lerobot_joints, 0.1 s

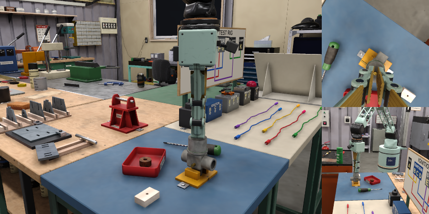R joints 32 50 78 0 52 -148, 815 -492 136, 0 0 -100, -90 -44 0, 7. Torso joints 163. Camera 272 -836 359, 73 63 -25, 65 -76 -1
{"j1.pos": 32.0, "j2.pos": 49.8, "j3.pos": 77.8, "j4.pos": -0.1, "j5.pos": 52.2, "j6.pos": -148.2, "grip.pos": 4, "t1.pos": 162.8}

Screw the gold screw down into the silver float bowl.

{"j1.pos": 32.0, "j2.pos": 49.8, "j3.pos": 77.8, "j4.pos": -0.2, "j5.pos": 52.3, "j6.pos": -126.2, "grip.pos": 3, "t1.pos": 162.8}
